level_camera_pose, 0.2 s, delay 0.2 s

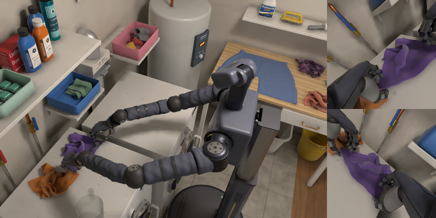R -285 1337 1062, -10 99 -9, -98 -9 15, 39, tips 15 20 124, 21 74 125, 4 74 125, -13 75 122, -28 77 109. L -385 1336 883, -5 100 8, 85 8 -52, 35, tips 15 -23 124, 21 -72 125, 4 -73 125, -13 -74 122, -28 -76 109. Base. Camera 2224, 4 71 70, 100 -6 0
R429834516490599491402491515039t500500500i500500500m500500500r500500500l500500500 L404834471495600508585508448035t500500500i500500500m500500500r500500500l500500500 B500500500

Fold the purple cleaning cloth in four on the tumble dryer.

R428839516490599491401491515038t500501500i500499500m500498500r500498500l500498500 L403839471495600507585508448037t500502500i500499500r500502500l500502500
